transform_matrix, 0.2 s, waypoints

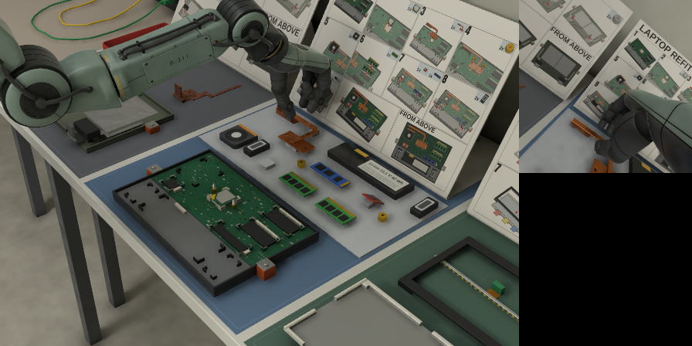R 743 165 48, 6 3 -100, 93 37 6, 21, tips 20 36 149, 31 76 150, 8 77 150, -14 48 79. Base. Camera 351 -1024 790, 21 79 -58, 96 -27 -3
matrix: -0.374 0.925 0.058 0.743 0.927 0.374 0.026 0.165 0.003 0.064 -0.998 0.048; gripper: 0.021; thumb: 0.020 0.036 0.149; index: 0.031 0.076 0.150; middle: 0.008 0.077 0.150; ring: -0.014 0.048 0.079
base: 0.000 0.000 0.000

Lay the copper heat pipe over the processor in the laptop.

matrix: -0.374 0.925 0.064 0.747 0.927 0.373 0.027 0.169 0.001 0.070 -0.998 0.042; middle: 0.009 0.077 0.150
